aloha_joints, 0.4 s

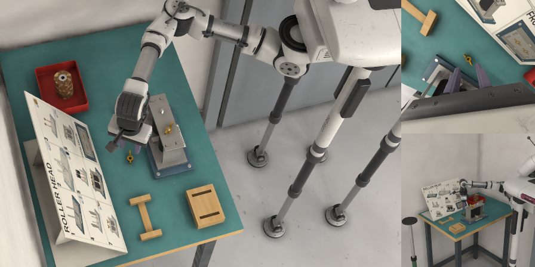R joints 27 99 -83 92 -81 98 5, 746 184 85, 0 -1 -100, 88 -48 0, 34. Torso joints 569. Camera 848 1025 1701, -17 -46 -87, -98 17 9
[0.464, 1.725, -1.442, 1.606, -1.410, 1.702, 0.091, 0.31, 0.569]

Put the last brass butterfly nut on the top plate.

[0.474, 1.680, -1.485, 1.637, -1.456, 1.652, 0.099, 0.31, 0.571]
